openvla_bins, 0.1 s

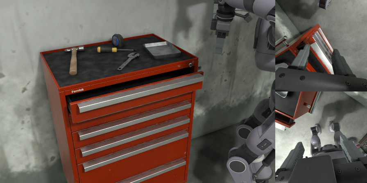R 391 -372 1334, 2 88 48, 45 -43 78, 94. L 335 -182 1141, -1 81 59, -28 56 -78, 56. Camera 628, -2 -88 -48

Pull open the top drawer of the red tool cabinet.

128 128 128 128 128 128 255 116 135 133 138 116 126 152
